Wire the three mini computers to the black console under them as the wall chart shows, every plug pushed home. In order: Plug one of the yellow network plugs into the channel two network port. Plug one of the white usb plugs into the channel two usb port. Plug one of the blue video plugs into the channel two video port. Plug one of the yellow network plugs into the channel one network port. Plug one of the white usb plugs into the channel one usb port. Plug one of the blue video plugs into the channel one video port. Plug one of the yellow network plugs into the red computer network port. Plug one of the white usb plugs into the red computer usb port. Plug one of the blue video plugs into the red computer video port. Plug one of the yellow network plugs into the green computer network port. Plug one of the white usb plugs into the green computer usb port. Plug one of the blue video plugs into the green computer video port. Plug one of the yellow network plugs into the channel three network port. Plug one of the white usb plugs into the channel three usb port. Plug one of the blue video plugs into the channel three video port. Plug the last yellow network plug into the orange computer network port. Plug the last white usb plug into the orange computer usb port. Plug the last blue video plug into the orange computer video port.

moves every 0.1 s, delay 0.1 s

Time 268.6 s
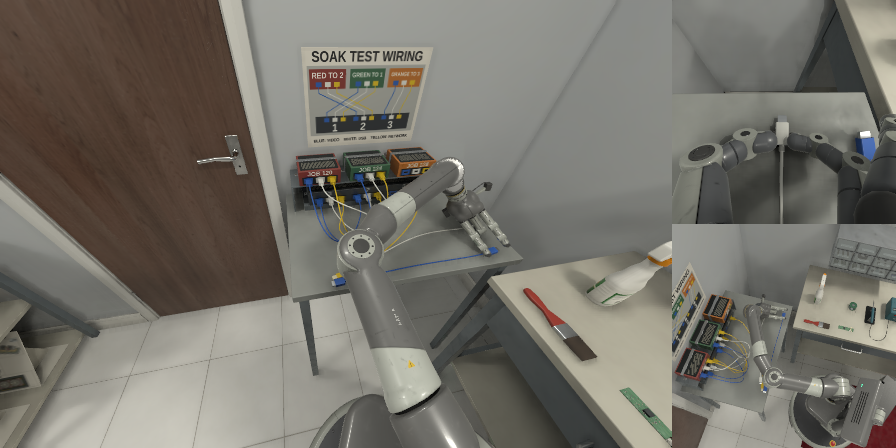C542 R631636402565576495506489401011t500480657i530621660m500513659r470626656e521599333 E517541

Rt500518490i500492506r500493506
Ri500492506r500489509
Rt500519489i500492505m500472481r500488510
Ri500492505r500488510
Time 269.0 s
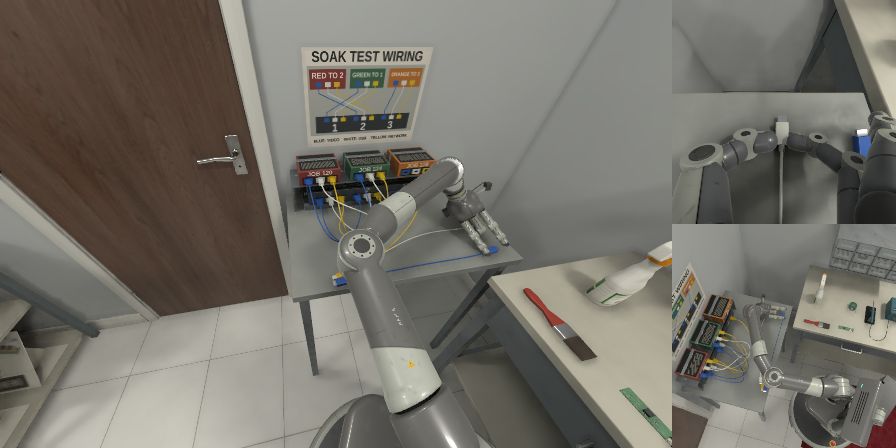C542 R631636402564576495506488401010t500480657i530612667m500513659r470622660e521599333 E517541

Ri500492505m500471481r500488509
Ri500512492r500505496
Ri500517488r500506494
Rm500471480
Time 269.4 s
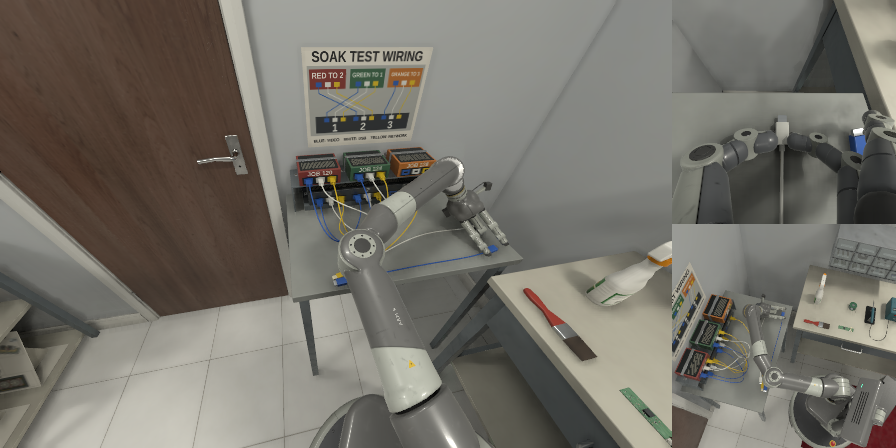C542 R631636402564576495507487401010t500481657i530612667m500514660r470622659e521599334 E517541

Ri500509492r500503498
Ri500506494
hold
Rr500498502
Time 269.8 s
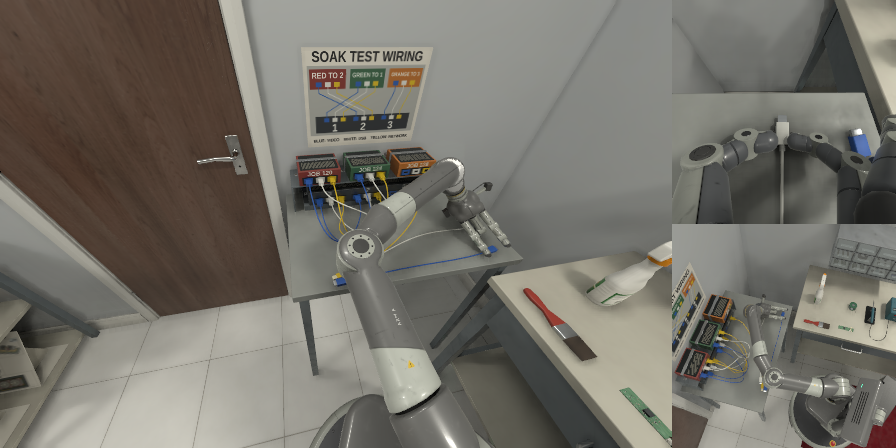C542 R631636402565576496507489401010t500481657i530624657m500514660r470624657e520599333 E517541

hold
hold
hold
hold
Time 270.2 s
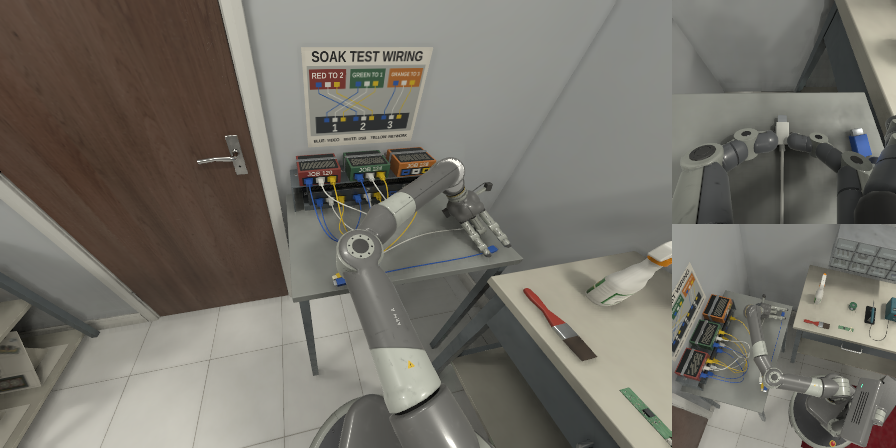C542 R631636402565576496507489401010t500481657i530626655m500514660r470624658e520599333 E517541

R501502500
R501499500501499500500
R500492499501497500500
R498482497501494500500
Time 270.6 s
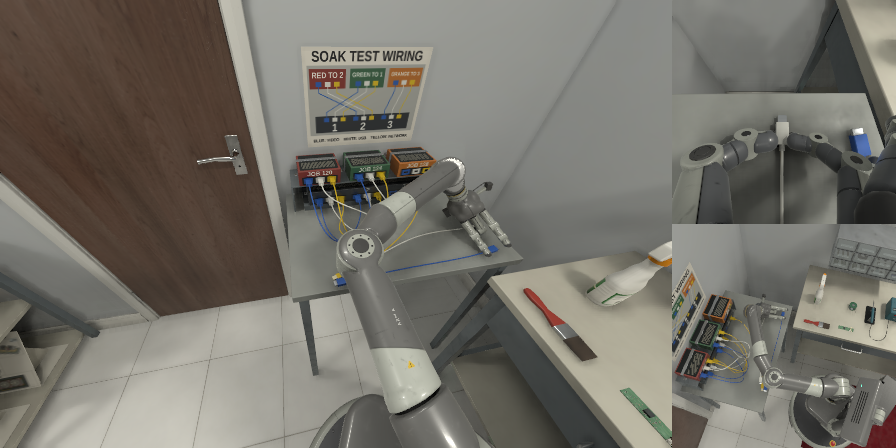C542 R631636402564576497508489401010t500481657i530626655m500514660r470623658e520599333 E517541

R495474495501490500500
R494469493501487500500
R491467492501485500500
R488467492501484500500
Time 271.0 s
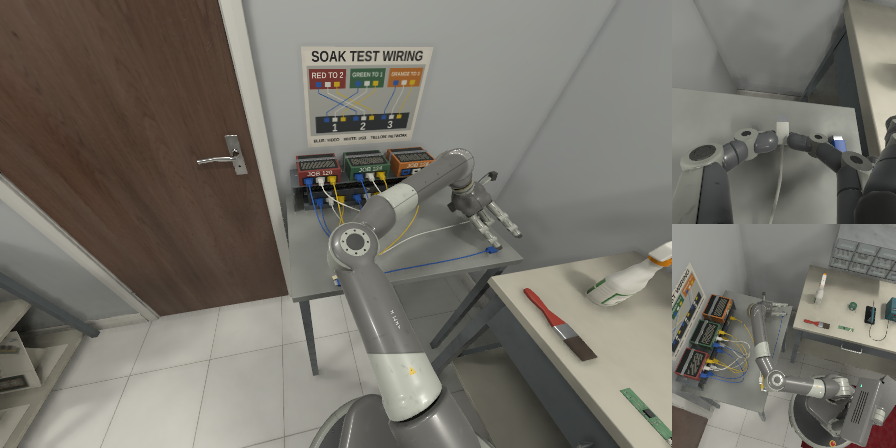C542 R629624401564576509524491403010t500481657i530626655m500514660r470622659e515589328 E517541

R485468491500484500500
R484469491500484500500
R482470492501483501500
R480472494501483501500
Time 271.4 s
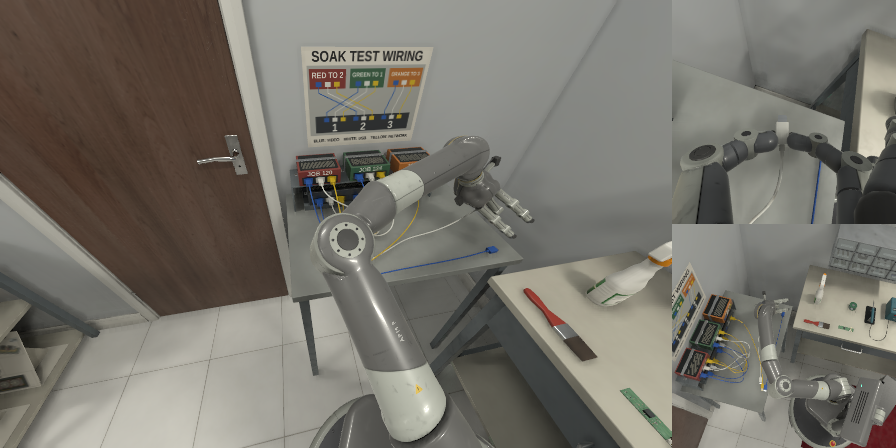C542 R621609398560576525548491413010t500481657i530626655m500514660r470622659e509573316 E517541

R477476496501484501500
R473482500500484501500e489487479
R471490505500483501500e490491482
R471498510501483501500
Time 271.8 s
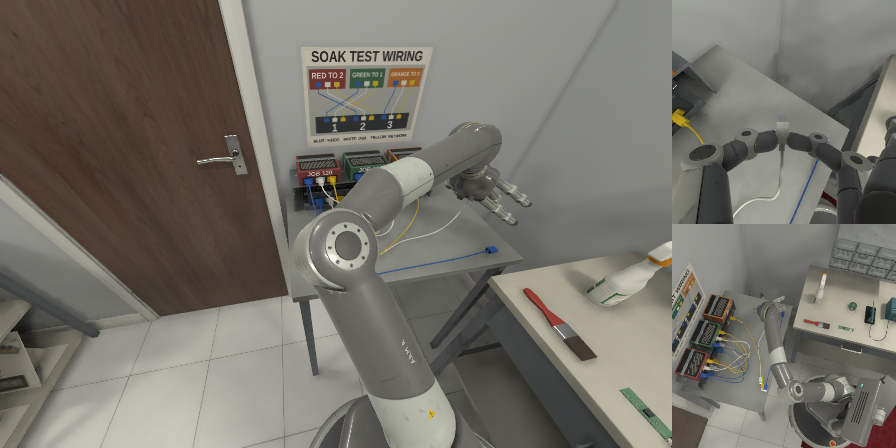C542 R610600398550577540569492428010t500481657i530626655m500514660r470622659e506559302 E517541

R472505513501483501500
R473511516500483501500
R476515517500483501500
R478518519501483501500
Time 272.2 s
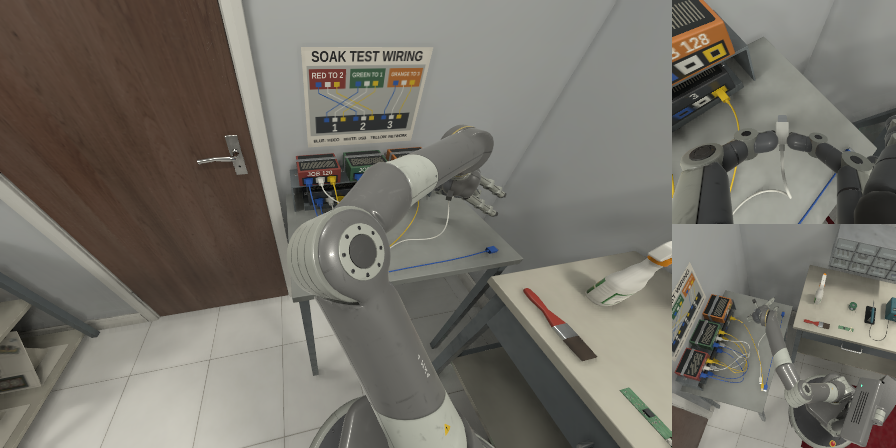C542 R597603405537577552586493449010t500481657i530626655m500514660r470622659e507551293 E517541

R479520519501483501500
R480522520501483501500
R482522520501483501500
R483521521501483502500
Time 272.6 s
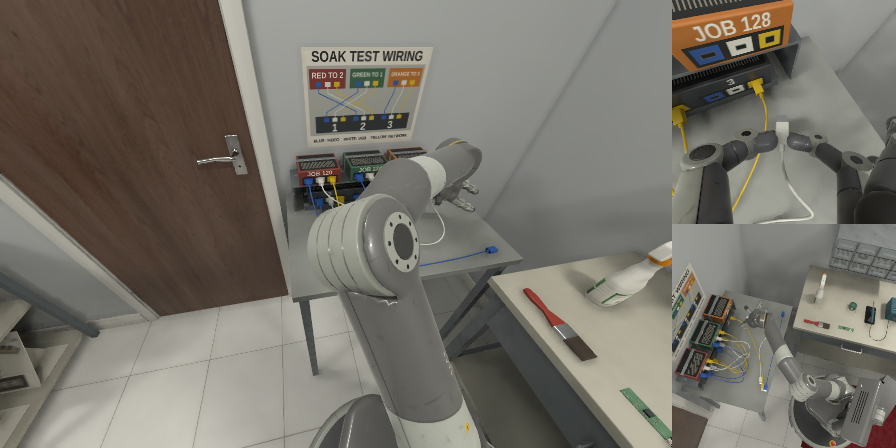C542 R587612415521577560596494474010t500481657i530626655m500514660r470622659e515546291 E517541

R485521521501484502500
R486521521501484501500
R488519520500485501500
R491516518500487502500
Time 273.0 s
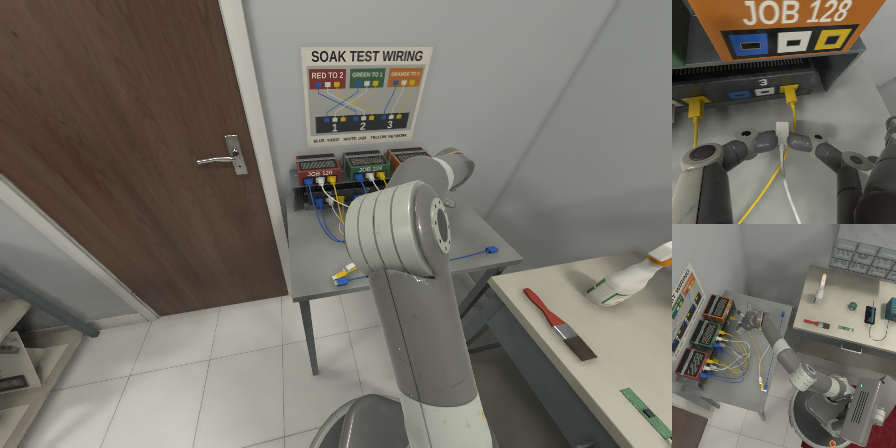C542 R579621426505577563600495499010t500481657i530626655m500514660r470622659e525544296 E517541

R494513514500490501500
R496509510501493501500e499519523
R498506506501496501500
R500503503500498501500
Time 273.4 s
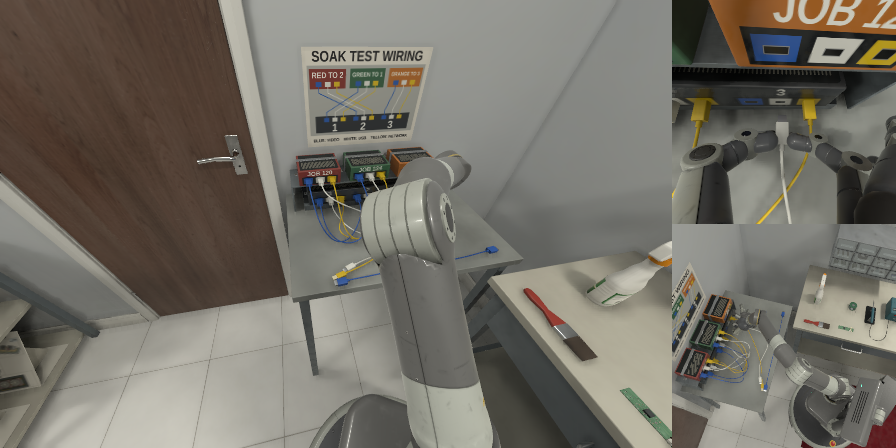C542 R575626432495577563599496513010t500481657i530626655m500514660r470622659e530547303 E517541

R501501500500499500500
hold
hold
hold
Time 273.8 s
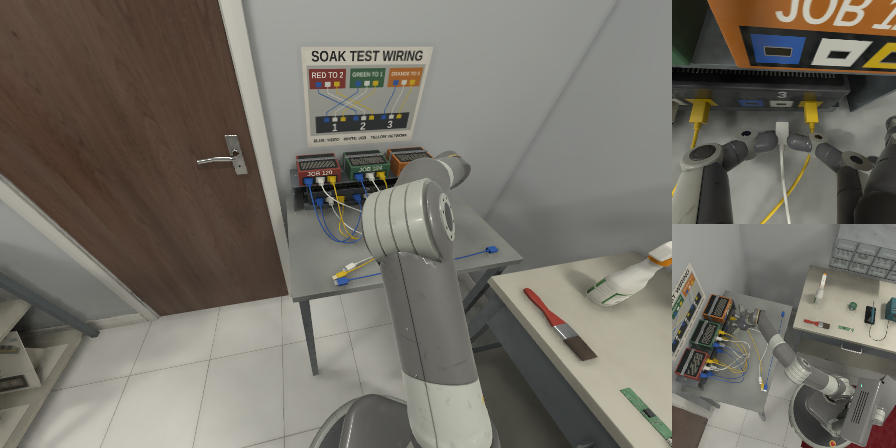C542 R575626433494577563599496514010t500481657i530626655m500514660r470622659e531548304 E517541

R501500500
R500500502
R499501504
R499501506501501500500
R499500506501502500500
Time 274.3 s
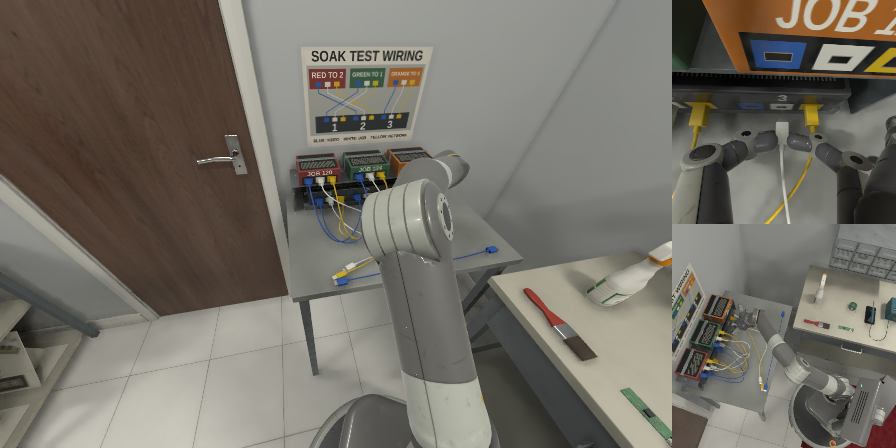C542 R574626434494577563599496514010t500481657i530626655m500514660r470622659e530549305 E517541

R499500506
R500500505
R501500503
R501500501
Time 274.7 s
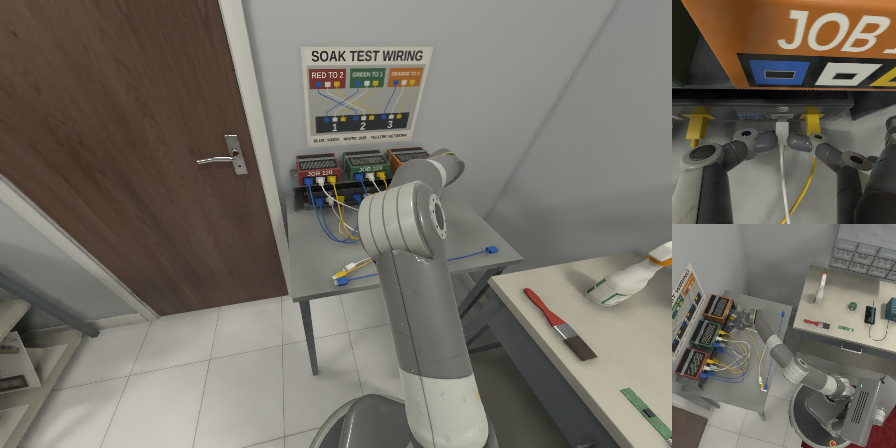C542 R574626437495577564599496512010t500481657i530626655m500514660r470622659e530551307 E517541

hold
R501500500
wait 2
R501501501
R501501503
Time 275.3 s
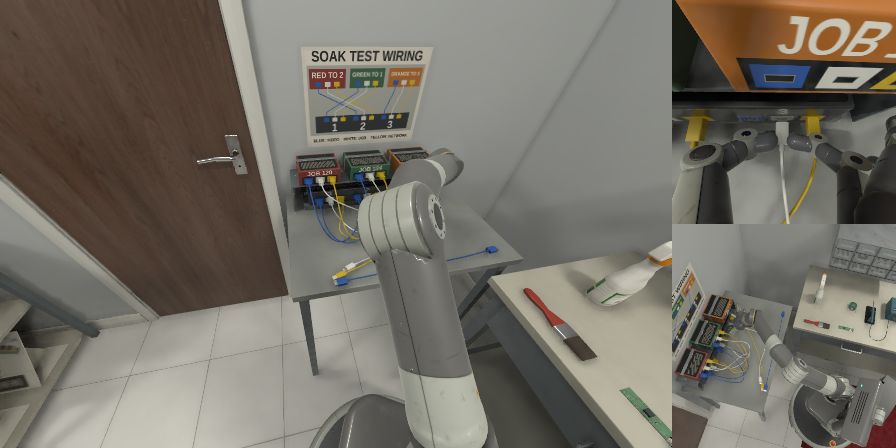C542 R574626438496577564599496512010t500481657i530626655m500513660r470622659e530551307 E517541

R500501505
R500502507
R500503507
R500503506
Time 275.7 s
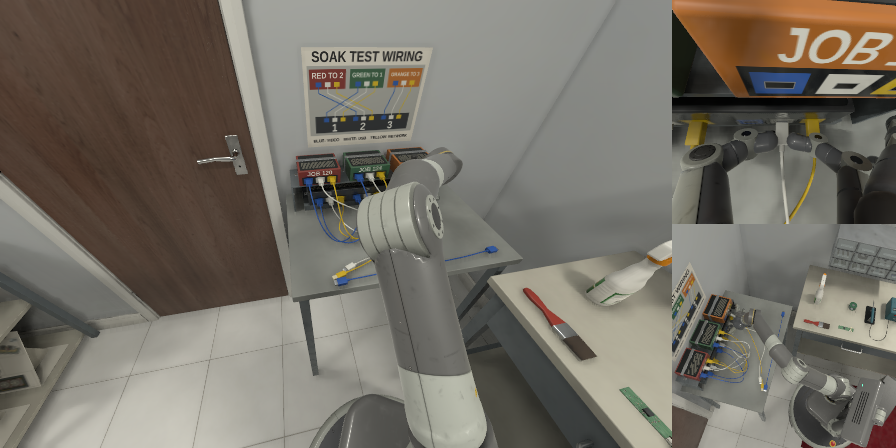C542 R573626440496577564599495512010t500481657i530626655m500513660r470622659e530552309 E517541

R501503504
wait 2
Rt500510495m500484491r500501499
R501502502t500499500m500499500r500501500
R501502501t500498500m500501500
R501501500t500497500m500503500
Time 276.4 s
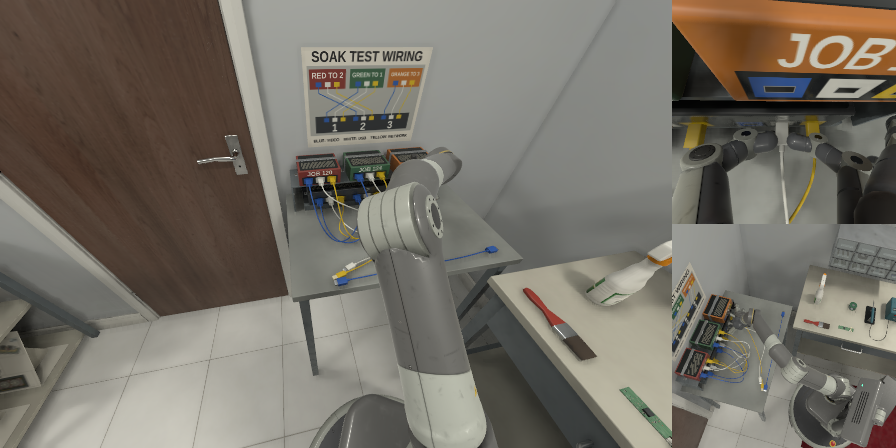C542 R573626440496577564599495512010t500480657i530626655m500513659r470622660e530553309 E517541

R501501498t500496500m500504500r500501499
R501500498t500496500m500506501r500502498
R501500498t500498500i500499501m500507501r500503497
Rt500501500m500506501r500504496
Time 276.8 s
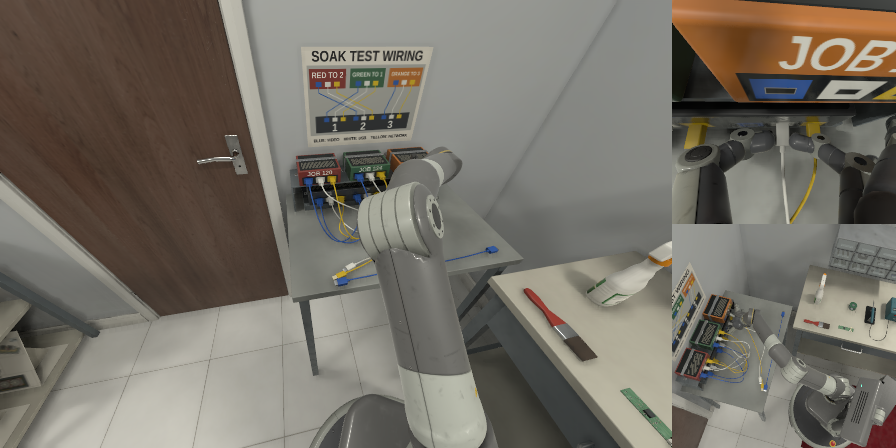C542 R573626440496577564599496512018t500476657i530626655m500517659r470620661e530552309 E517541

Rm500506501r500505496
hold
Rm500504502
R502499498t500500501m500503502r500504496
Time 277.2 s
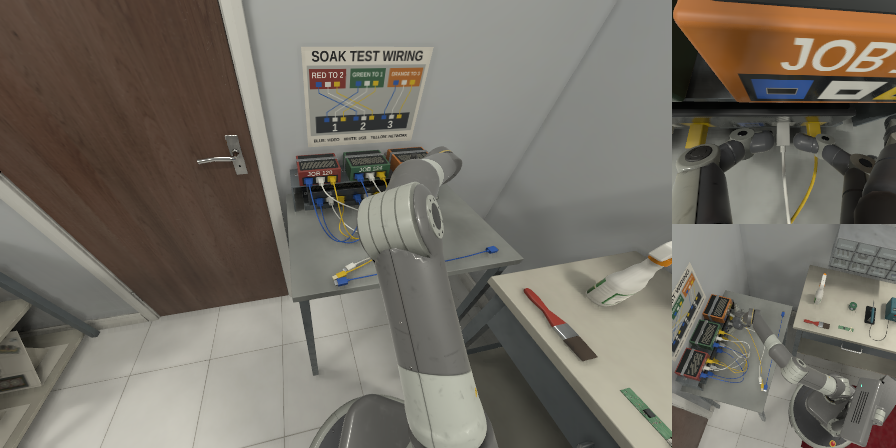C542 R573626440496577564599496512022t500477657i530625656m500522659r470621660e530552308 E517541

R503496496r500503497
R503490493500501500500r500503497
R504484489500503500500m500499500r500504496
R506479482500507500500m500497499
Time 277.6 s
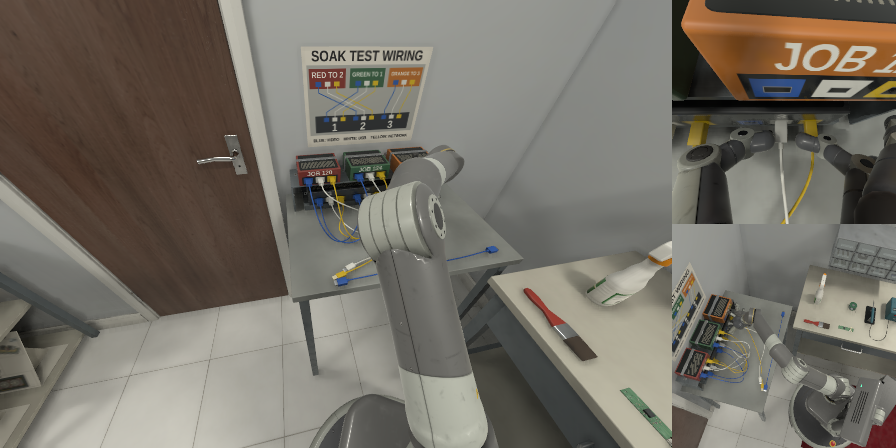C542 R574624438496577564599495511025t500477658i530625656m500524661r470622660e530551307 E517541

R509475476500510500500
R513473470500513500500e474500488
R517473468500515499500
R518473467500516499500
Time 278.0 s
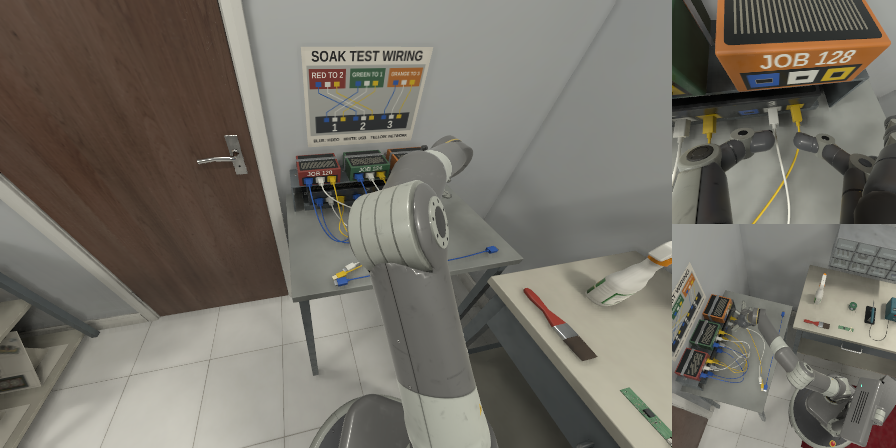C542 R578614429506577564600496497022t500477658i530625656m500522660r470622659e525546298 E517541

R520474466500517499500
R522475467499517499500
R523477467499516499500
R524479467499516499500
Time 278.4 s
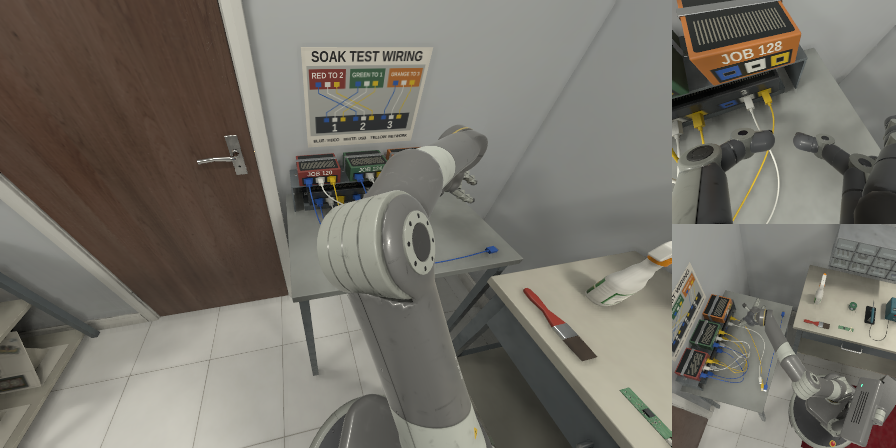C542 R588601413524577560595495469022t500477658i530625656m500522660r470622659e515543287 E517541

R525479466499517499500
R527482466499517499500
R528485466499516498500
R529488466499516499500
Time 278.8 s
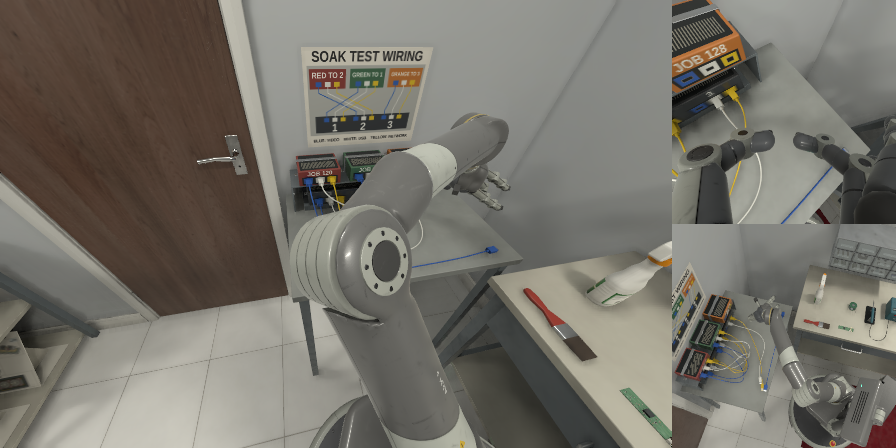C542 R598594399537577552586494449022t500477658i530625656m500522660r470622659e510545286 E517541

R530492467499517499500
R532499467499517499500
R531506469499517499500
R528516473499517499500
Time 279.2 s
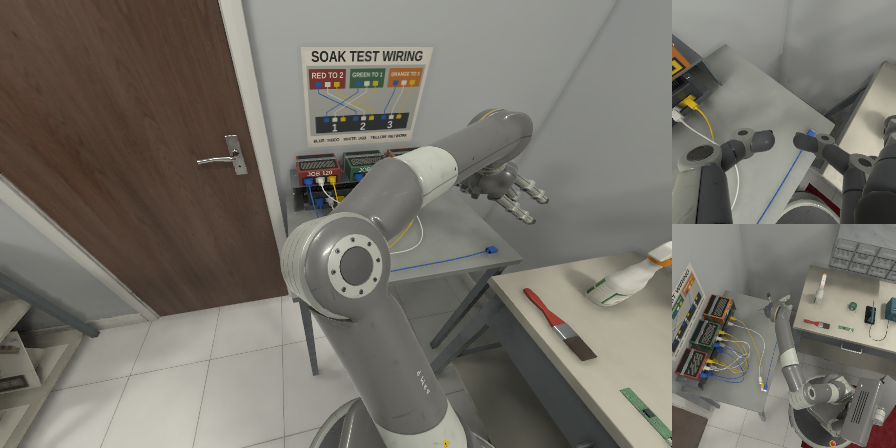C542 R611591385549577541570493429022t500477658i530625656m500522660r470622659e506549289 E517541

R523525478499516499500
R517534484499516499500
R512539489499516499500
R507542493499516499500
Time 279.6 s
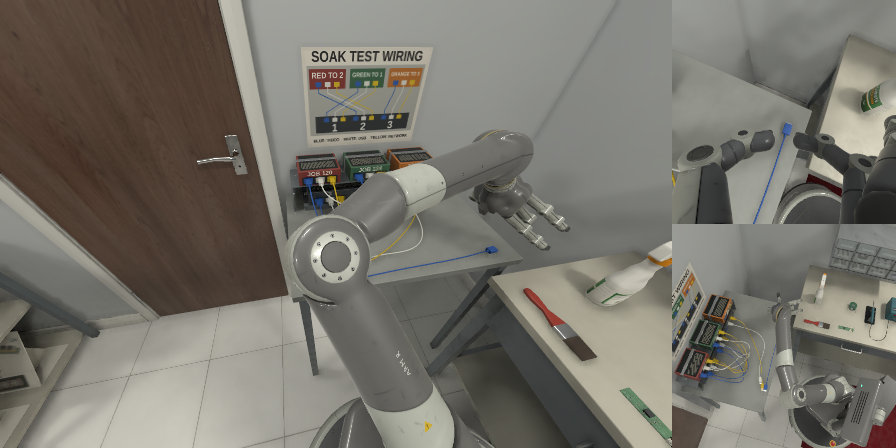C542 R621601375559577527550492414022t500477658i530625656m500522660r470622659e502559299 E517541

R504542496499515499500
R503538497499513500500
R502532498500511500500
R501524498500509500500
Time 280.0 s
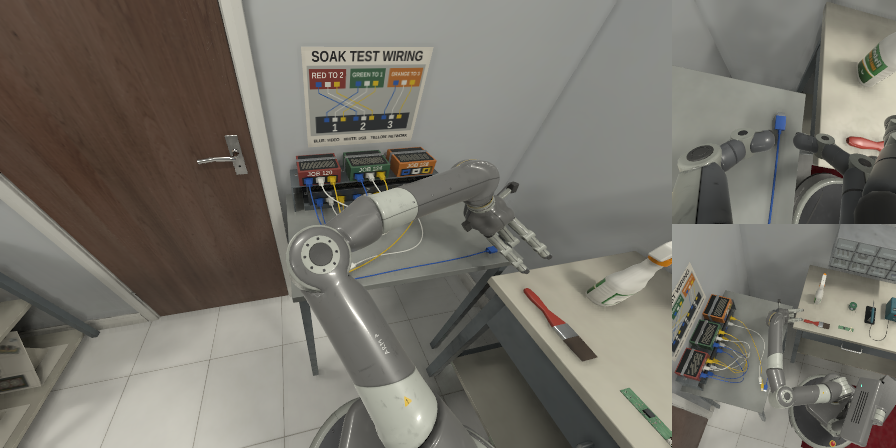C542 R624621372564576510527490404022t500477658i530625656m500522660r470622659e498579312 E517541

R500518499500506500500
R500511499500504500500
R500506498
hold
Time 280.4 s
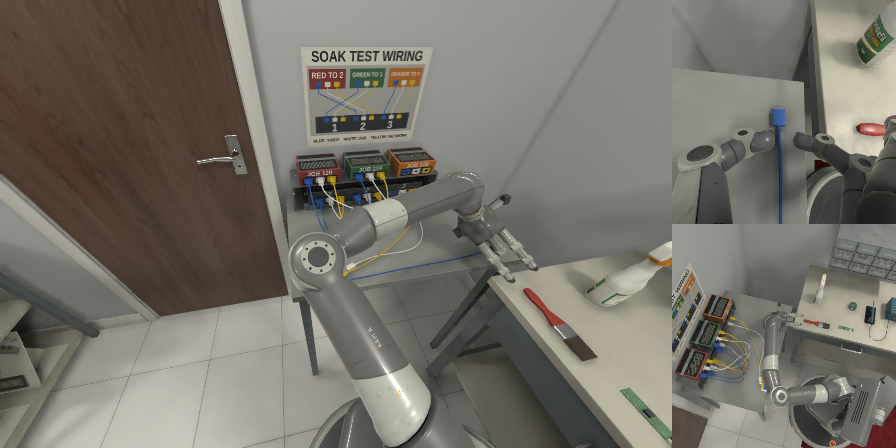C542 R624627372565576504518490402022t500477658i530625656m500522660r470622659e498584315 E517541

hold
hold
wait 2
R500501500
hold
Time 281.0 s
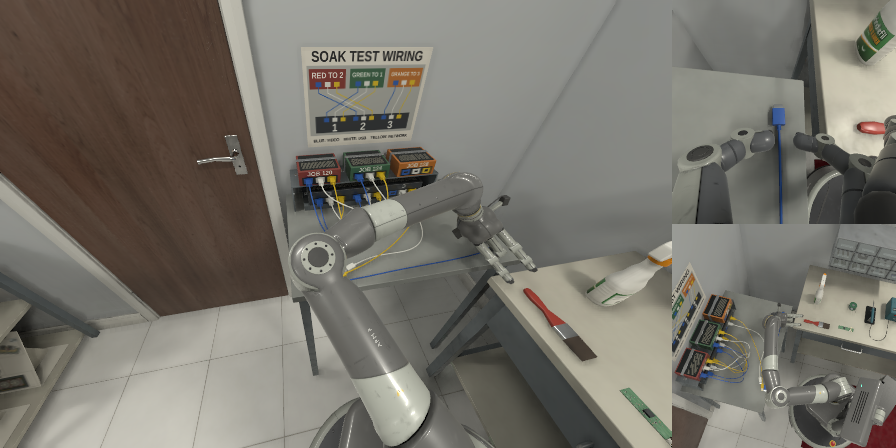C542 R623628372565576504518490402022t500477658i530625656m500522660r470622659e498584315 E517541

hold
hold
R505502500t500496500m500504500
R510505501500499500500
R516509502500497500500
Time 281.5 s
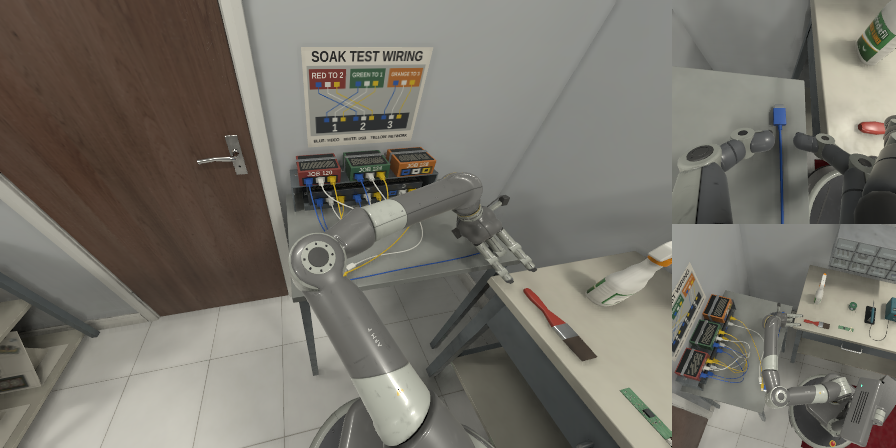C542 R624628373565576504518490402023t500476658i530625656m500522660r470622659e498584316 E517541

R520511503500496500500
R516513502
R509512500500498500500e499516507
R504511499
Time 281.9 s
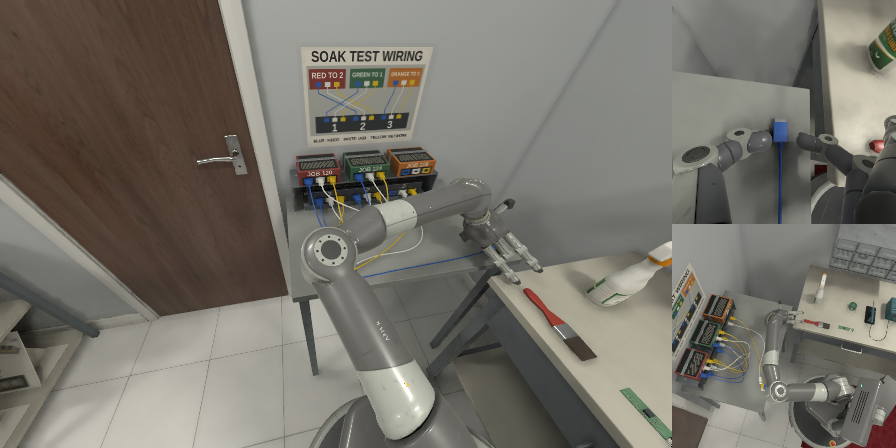C542 R631633374564576506522490403029t500473658i530625656m500525660r470622659e503584319 E517541

R502510499
R501508499
R500506499t500499500r500505495
hold
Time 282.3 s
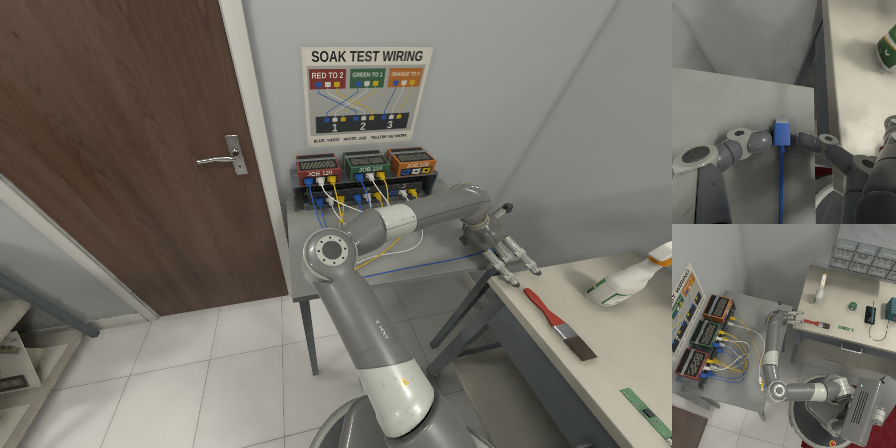C542 R632636375565576507523489403029t500473658i530625656m500525660r470622659e503586320 E517541

Rr500505495
hold
Rt500498502r500505495
Rt500503502m500496500r500501498
Rt500504502m500495500r500500499
Rt500504501m500495500
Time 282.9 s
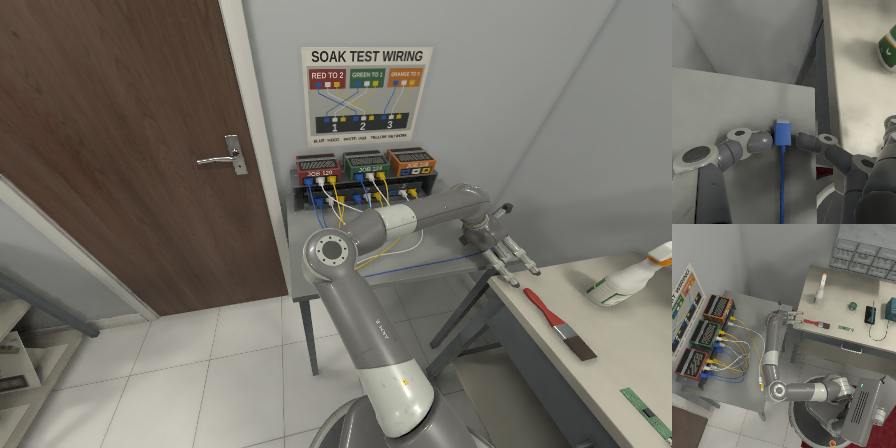C542 R632636375565576507523490403026t500474657i530625656m500524660r470624658e503586320 E517541

Rt500503501m500495500
Rt500502501m500495500
Rt500502501m500495500r500502498
Rt500501499i500499501m500495497
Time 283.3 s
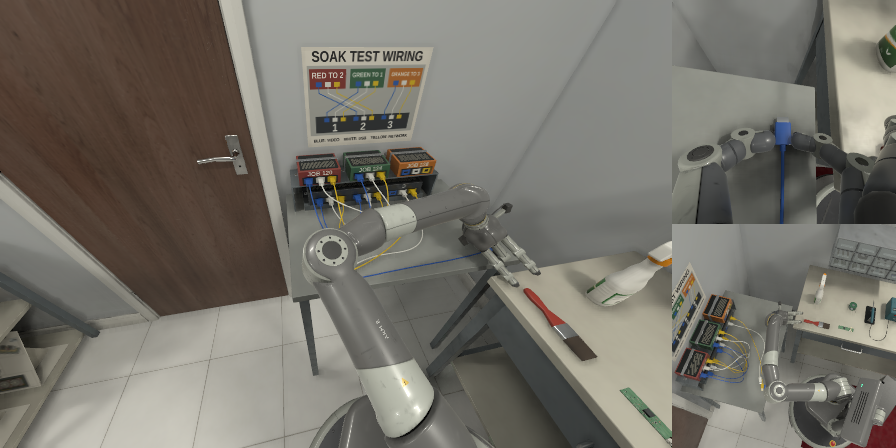C542 R632636375565576507523489403017t500477657i530625656m500518661r470623659e503586320 E517541

Rt500508496i500496504m500485491r500499501
Rt500514492i500493506m500475484r500495504
Rt500516491i500493506m500473482r500491507
Rt500518491i500492506m500473483r500489508
Rt500519490i500492506m500473483r500489508
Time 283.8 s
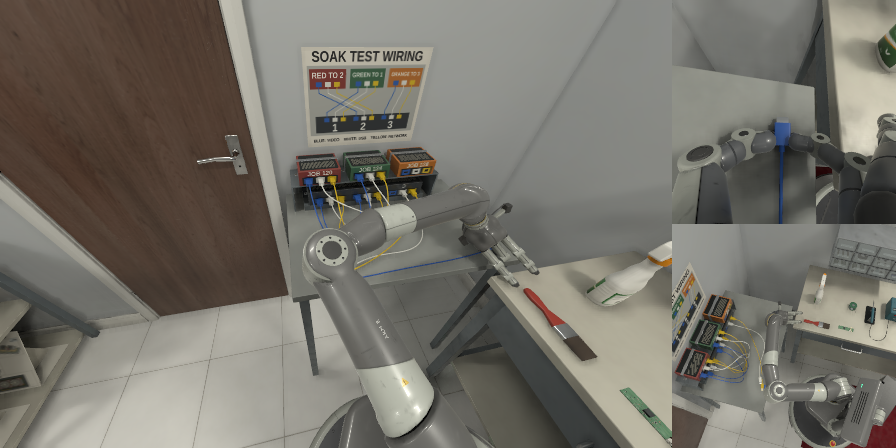C542 R632636375565576506523488403014t500478657i530619662m500516659r470621660e503586320 E517541

Ri500492506r500490508
Ri500492505r500491507
Ri500492505m500472482
Ri500509493r500506495
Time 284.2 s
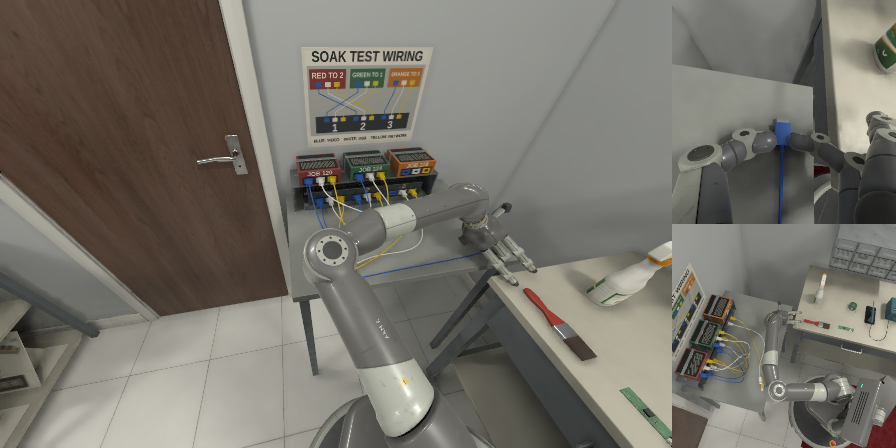C542 R632636374565576505523487404014t500479657i530610669m500516659r470617664e504586320 E517541

Ri500516488r500510491
Ri500516488r500512489
Ri500510492r500510490
Ri500506495r500502498
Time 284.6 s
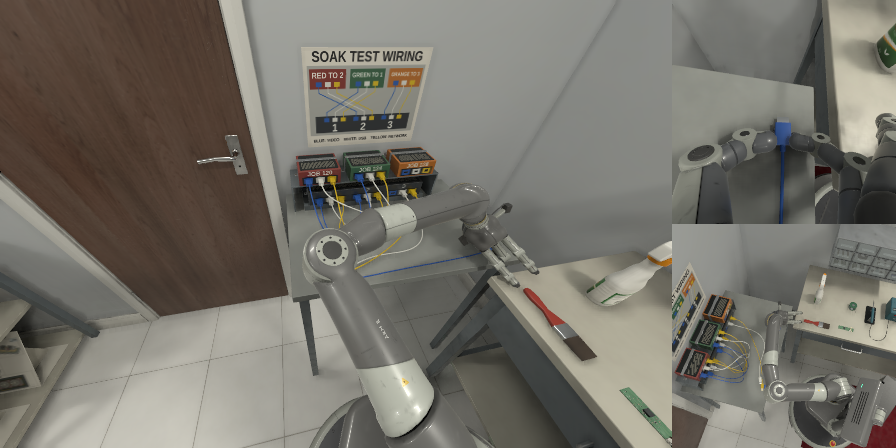C542 R632636375565576506523488403014t500479657i530621660m500516659r470624657e503586320 E517541

Rr500497503
Rt500517490r500496504
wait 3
R501503499
R501499499
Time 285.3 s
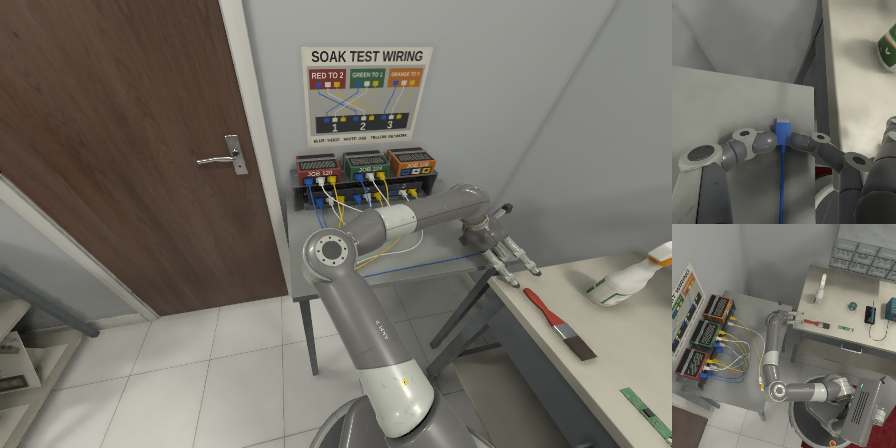C542 R632636375564576507523489403014t500479657i530627655m500516659r470624657e503586320 E517541

R500491499500498500500
R498480498501495500500
R493470496501491500500
R489465495500488500500
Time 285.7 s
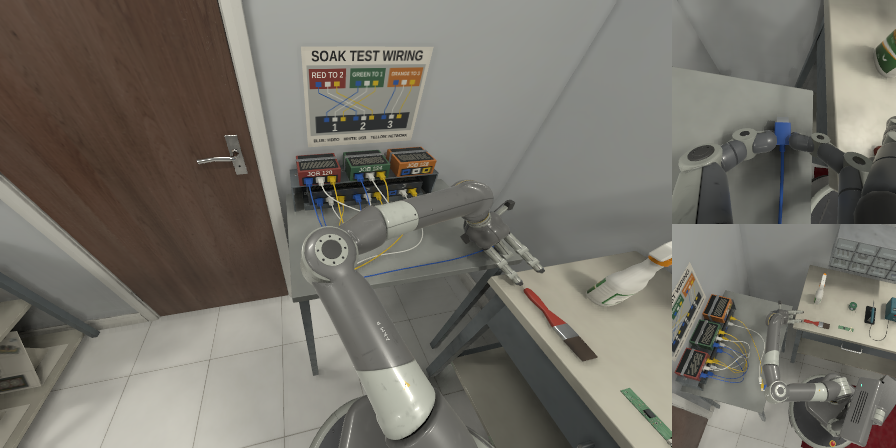C542 R631632374564576510527490404014t500479657i530627655m500516660r470624658e503582317 E517541

R485462495500486501500
R482463496501485501500
R478464497501485501500
R475466499500485501500
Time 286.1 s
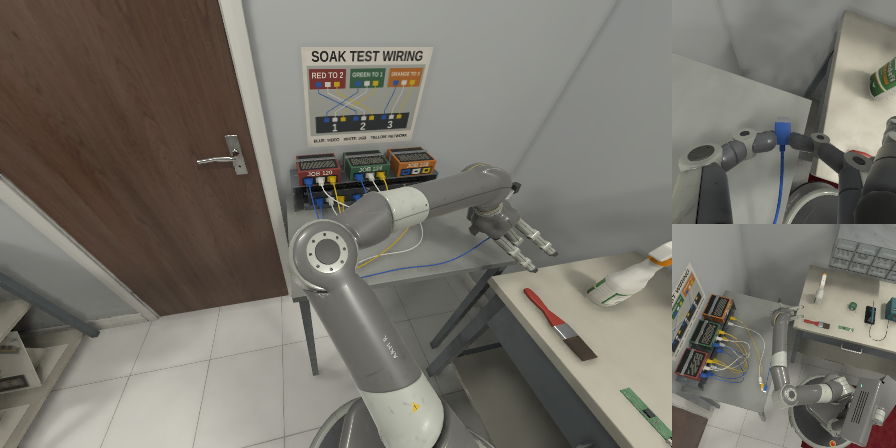C542 R624615373560576523546490412014t500479657i530627655m500516660r470624658e500565304 E517541

R473471503500485500500
R470476507501485500500
R467483513501485501500
R467490518500485501500
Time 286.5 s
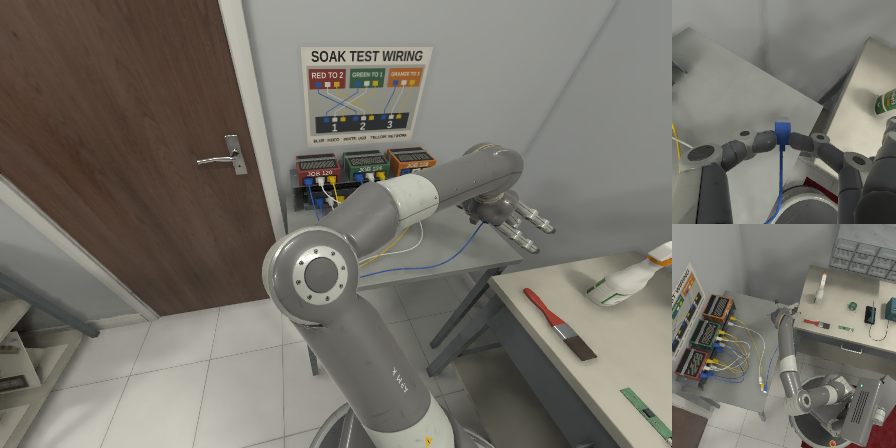C542 R611602375553576537566491425014t500479657i530627655m500516660r470624658e498554288 E517541

R468498523500485501500
R469505525501485501500
R472510527501485501500
R473514529501485501500
